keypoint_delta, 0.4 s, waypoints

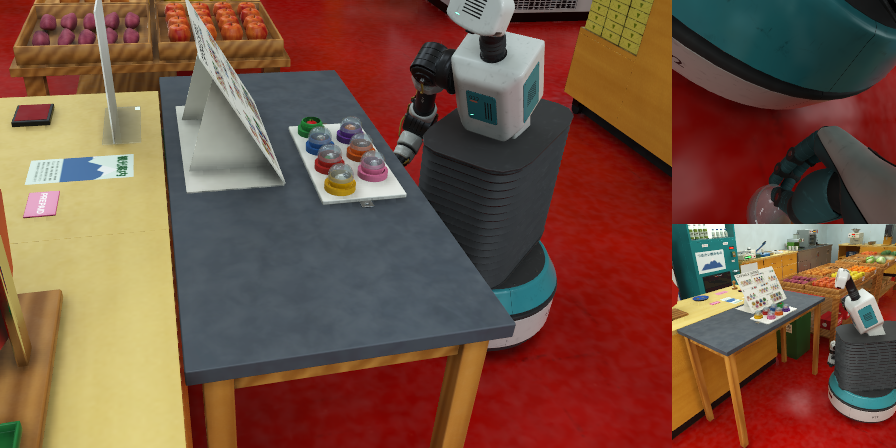R 141 1309 1815, -43 89 15, 67 42 -61, 0, tips 15 41 124, 24 52 125, 6 53 125, -10 43 55, -22 42 51. Base. Camera 1463, 3 55 84, 100 -5 0

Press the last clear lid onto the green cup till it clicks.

R500500500500501501500501501t500509497i499495498m499495497r500499501l500500500 B565601412
